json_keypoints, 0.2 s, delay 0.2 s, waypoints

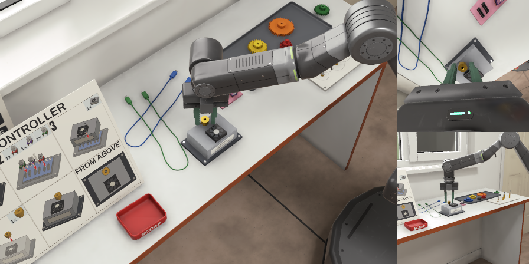R 618 327 809, 0 0 -100, -75 -66 0, 30. Camera 64 1062 1980, 37 -47 -80, -79 -61 0
{"arm": {"points": [617.5, 326.7, 929.2, 636.3, 343.2, 809.2, 599.0, 310.5, 809.2]}}

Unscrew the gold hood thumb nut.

{"arm": {"points": [618.6, 326.3, 929.3, 643.0, 321.8, 809.3, 594.1, 330.8, 809.3]}}
